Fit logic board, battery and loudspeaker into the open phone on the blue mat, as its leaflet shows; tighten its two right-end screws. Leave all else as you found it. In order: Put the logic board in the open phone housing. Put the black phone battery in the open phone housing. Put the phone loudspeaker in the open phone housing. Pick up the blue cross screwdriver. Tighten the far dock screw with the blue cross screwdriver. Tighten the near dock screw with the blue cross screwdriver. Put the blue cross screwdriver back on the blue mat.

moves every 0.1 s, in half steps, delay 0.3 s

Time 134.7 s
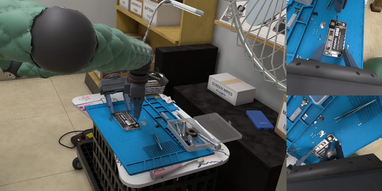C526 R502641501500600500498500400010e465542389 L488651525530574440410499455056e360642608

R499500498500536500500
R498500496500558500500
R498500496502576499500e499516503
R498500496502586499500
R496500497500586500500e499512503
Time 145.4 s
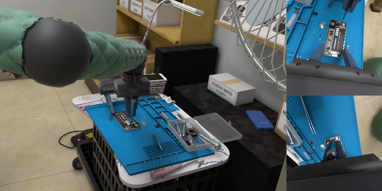C526 R497640498500600500407500464010e463545383 L488651525530574440410499455056e360642607

R501496502500392500500e503494510
R501498502500392500500
R499496503500394500500e503494510
R497496504500392500500
R497496504502390499500e503494510
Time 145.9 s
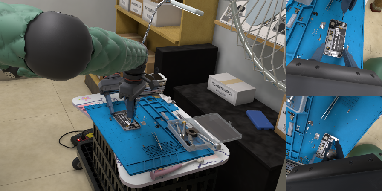C526 R498640499500600500469500405010e464543385 L488651525530574440410499455056e360642607

R496498502500390500500
R498496501499394498500
R496496502499394498500e502496508
R496496500500392500500
R496496500500392500500e502498508
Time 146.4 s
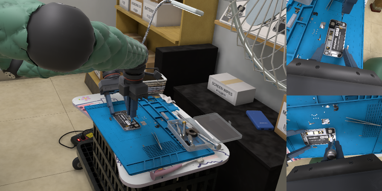C526 R498640500500600500564500423010e464540386 L488651525530574440410499455056e360642607

R496498497500394500500
R497496499500392500500e502498508
R496498497500394500500
R495496498502392499500e502500508
R496496497502392499500
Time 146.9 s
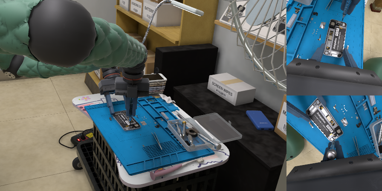C526 R497640500500600500599500514010e465538387 L488651525530574440410499455056e360642607

R498496496499392498500e502498508
R497498495499390498500
R498496496500392500500e501500506
R499496494500392500500
R500498496502392499500e502502508
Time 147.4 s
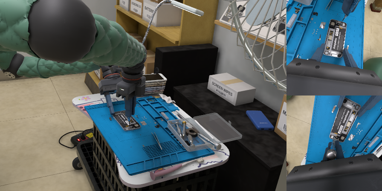C526 R496640500500600500542500591010e465536387 L488651525530574440410499455056e360642607

R498502496500392500500
R499500498500410500500
R499500498500430500500e502504508
R501500497502458499500
R500500500502484499500
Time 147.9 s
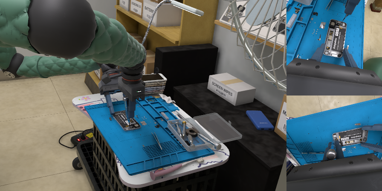C526 R496640499500600500445500584010e465535387 L488651525530574440410499455056e360642607

R499502498
R497502499
R497500499500514500500
R497500499500532500500
R497500499498554501500
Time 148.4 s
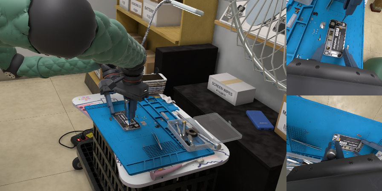C526 R497641499500600500420500560010e465535387 L488651525530574440410499455056e360642607

R497500499498572501500e501510506
R498500501500582500500
R500500500500584500500e501510506
R500500500500584500500
R500500500500582500500
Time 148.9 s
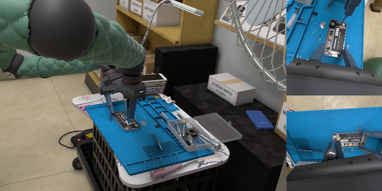C526 R496641499500600500447500585010e465536387 L488651525530574439410499455056e360642607

R500500500500584500500e501512506
R500500500500586500500
R500500500500582500500e501508506
R500500500500582500500
R502500499498570501500
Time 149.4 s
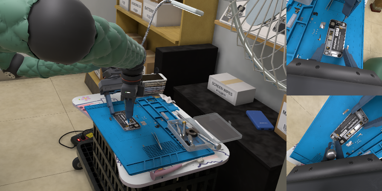C526 R496641500500600501522499597010e465537387 L488651525530574440411499455056e360642607

R502500499498552501500
R502500499499530498500
R499500498499510498500
hold
hold
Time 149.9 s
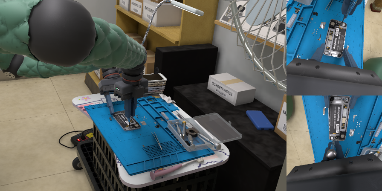C526 R497641500499600500578500563010e465538387 L488651525530574439411499455056e360642607

R499500498500500500500
R499500498500504500500
R501500497500518500500
R502500499500534500500e501506506
R502500499500556500500
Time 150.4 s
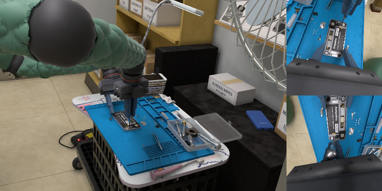C526 R497641500500600500581500559010e465539387 L488651525530574439411499455056e360642607

R502500499499570498500
R502500499499576498500e500514504
R501500497500578500500
R501500497500578500500e501508506
R501500497500578500500
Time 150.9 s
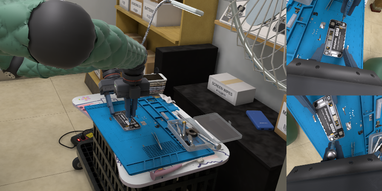C526 R497641500500600500595500530010e465540387 L488651525530574439411499455056e360642607

R501500497500576500500
R501500497500576500500e500514504
R501500497500578500500
R501500497500578500500
R500500496500576500500e500514504
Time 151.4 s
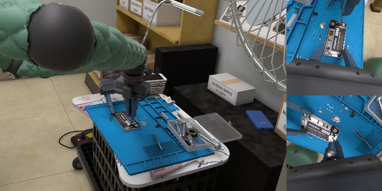C526 R498641500500600500591500460010e464541386 L488651525530574439411499455056e360642607

R498500496500576500500
R498500496500576500500e500512504
R498500496501576502500
R498500496501576502500
R498500496500578500500e499514503
